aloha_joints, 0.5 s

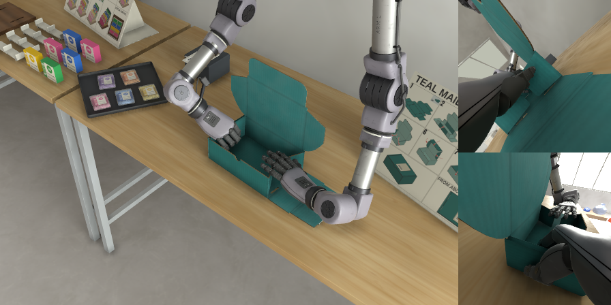R joints -14 5 73 -137 90 83, 147 -103 850, -46 3 -89, -5 100 6, 4, tips 19 37 124, 21 57 125, 5 56 125, -12 55 121, -32 65 109. L joints -7 11 35 -97 88 17, 176 131 813, 3 -60 -80, 22 78 -58, 29, tips 55 -104 74, 30 -143 97, 5 -154 102, -20 -145 98, -45 -124 83. Torso joints 681. Base. Camera 1032 789 1915, -52 -53 -67, -72 70 0
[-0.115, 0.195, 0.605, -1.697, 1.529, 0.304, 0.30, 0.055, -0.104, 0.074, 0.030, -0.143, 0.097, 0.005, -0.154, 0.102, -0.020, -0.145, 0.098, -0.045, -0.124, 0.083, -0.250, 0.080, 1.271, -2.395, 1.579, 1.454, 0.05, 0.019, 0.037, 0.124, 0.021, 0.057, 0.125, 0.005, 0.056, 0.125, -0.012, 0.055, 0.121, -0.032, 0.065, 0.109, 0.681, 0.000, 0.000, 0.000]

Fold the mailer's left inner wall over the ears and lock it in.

[-0.123, 0.189, 0.590, -1.720, 1.483, 0.307, 0.15, 0.051, -0.105, 0.074, 0.027, -0.130, 0.110, 0.005, -0.153, 0.101, -0.020, -0.144, 0.098, -0.041, -0.112, 0.095, -0.213, 0.079, 1.155, -2.396, 1.563, 1.449, 0.00, 0.017, 0.052, 0.119, 0.021, 0.052, 0.123, 0.005, 0.054, 0.124, -0.012, 0.053, 0.121, -0.032, 0.065, 0.109, 0.678, 0.000, 0.000, 0.000]
